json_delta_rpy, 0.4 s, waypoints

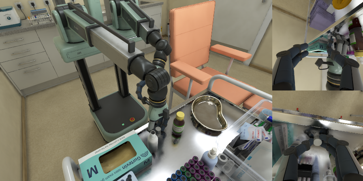R 719 -91 810, 5 1 -100, -21 98 0, 13, tips 0 -17 145, 12 12 146, -12 13 146. L 613 -64 891, 39 -68 -61, 87 50 0, 50, tips 0 35 145, 12 -33 146, -12 -33 146. Camera 988 -336 1312, -67 39 -63, 54 84 -6

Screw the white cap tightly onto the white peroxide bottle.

{"right": {"position": {"x": -1.2, "y": -3.4, "z": 80.1}, "rotation": {"roll": -0.4, "pitch": 0.3, "yaw": 7.7}, "grip": 0.00, "thumb": {"thumb_x": 0.0, "thumb_y": 27.1, "thumb_z": -13.9}, "index": {"index_x": 0.0, "index_y": -19.4, "index_z": -9.0}, "middle": {"middle_x": 0.0, "middle_y": -20.5, "middle_z": -9.5}}, "left": {"position": {"x": 7.7, "y": -2.6, "z": 1.6}, "grip": 0.41, "thumb": {"thumb_x": 0.0, "thumb_y": 0.6, "thumb_z": 0.1}, "index": {"index_x": 0.0, "index_y": -0.4, "index_z": 0.1}, "middle": {"middle_x": 0.0, "middle_y": -0.4, "middle_z": 0.1}}}
